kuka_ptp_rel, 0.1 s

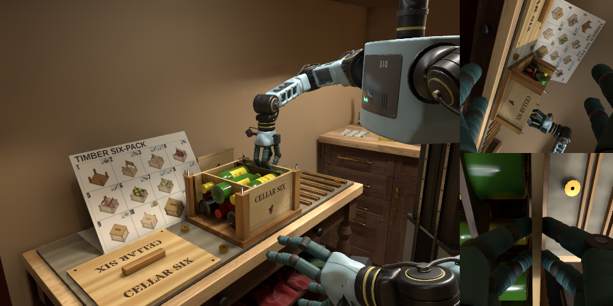R joints 60 77 -80 126 -107 80 5, 357 -286 160, -2 -1 -100, -70 -71 2, 2, tips 19 -9 130, 19 9 131, -19 9 131, -19 -9 130. L joints -33 34 27 103 -65 64 -66, 390 331 166, 61 -73 -31, 48 3 87, 100, tips 19 58 131, 19 -58 131, -19 -58 131, -19 58 131. Torso joints 861. Base. Camera 507 841 533, -2 -96 -27, -100 3 -3

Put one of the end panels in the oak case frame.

R: PTP_REL {A1 0.19, A2 0.11, A3 0.19, A4 0.19, A5 0.26, A6 0.27, A7 0.01}
R: GRIP(6.2)
R: SET_thumb({thumb_x 0.0, thumb_y -2.4, thumb_z 0.1})
R: SET_index({index_x 0.0, index_y 2.5, index_z 0.1})
R: SET_middle({middle_x 0.0, middle_y 2.4, middle_z 0.1})
R: SET_ring({ring_x 0.0, ring_y -2.3, ring_z 0.1})
L: GRIP(100.0)
